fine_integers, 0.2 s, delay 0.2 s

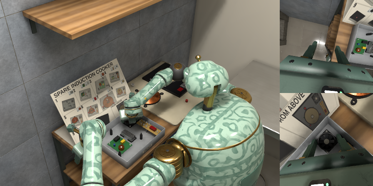R 525 30 27, 41 -30 -86, -53 -85 4, 64. L 401 402 153, 37 2 -93, 5 -100 0, 59. Base. Camera -297 812 1079, 55 -57 -61, -71 -70 1
52514,3009,2666,27586,-7785,7363,6441,40148,40178,15266,-30752,-829,-5927,5937,0,0,0

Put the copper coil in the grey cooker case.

52677,2304,8085,27685,-7328,7164,5941,42078,33501,14332,-30713,1220,-5243,5237,3,-10,-2
